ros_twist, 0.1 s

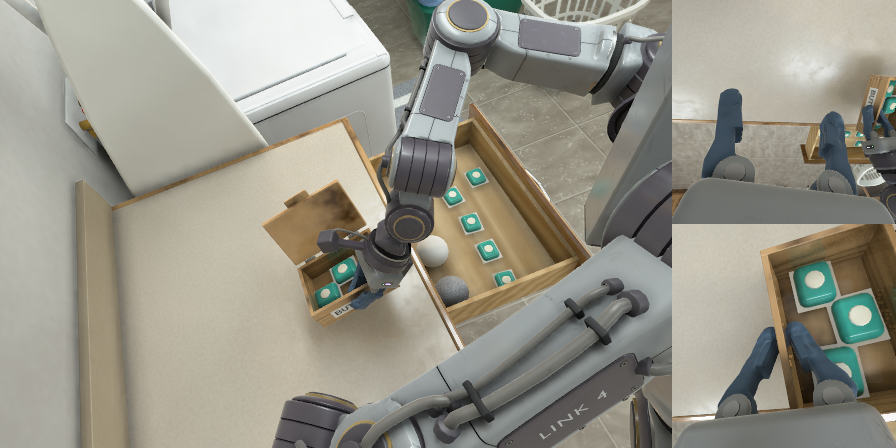R 403 74 1010, 42 38 -82, 53 -84 -13, 5. L 347 307 1158, 10 -4 -99, 41 -91 7, 72. Base. Camera 250 331 1675, 28 -48 -83, -95 -24 -18

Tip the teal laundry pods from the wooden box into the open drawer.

right_twist: {linear: {x: -0.049, y: -0.206, z: 0.065}, angular: {x: -0.11, y: 0.67, z: -0.21}}
right_gripper: {position: 0.000}
left_twist: {linear: {x: 0.000, y: 0.000, z: 0.000}, angular: {x: 0.00, y: 0.00, z: 0.00}}
left_gripper: {position: 0.072}
cmd_vel: {linear: {x: 0.000, y: 0.000}, angular: {z: 0.00}}
